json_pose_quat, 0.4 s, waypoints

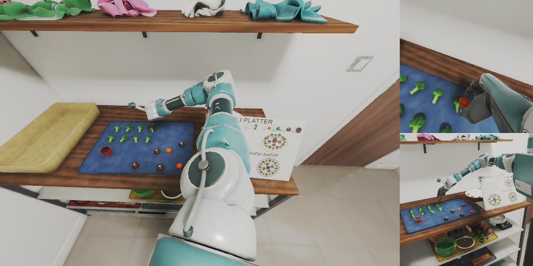R 501 -581 81, 39 8 -92, 20 -98 0, 13, tips 16 26 124, 15 63 125, 7 45 62, -10 42 56, -22 42 51. Base. Head -76 48. Camera 71 -83 641, 16 -65 -75, -97 -24 0
{"arm": {"position": [0.501, -0.581, 0.081], "rotation": [0.020, -0.974, -0.101, -0.203], "gripper": 0.013, "thumb": [0.016, 0.026, 0.124], "index": [0.015, 0.063, 0.125], "middle": [0.007, 0.045, 0.062], "ring": [-0.010, 0.042, 0.056], "little": [-0.022, 0.042, 0.051]}, "base": [0.000, 0.000, 0.000], "head": [-1.325, 0.837]}

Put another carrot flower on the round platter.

{"arm": {"position": [0.399, -0.710, 0.082], "rotation": [-0.023, -0.975, 0.087, -0.202], "gripper": 0.000, "thumb": [0.017, 0.037, 0.121], "index": [0.017, 0.054, 0.123], "middle": [0.007, 0.044, 0.063]}}
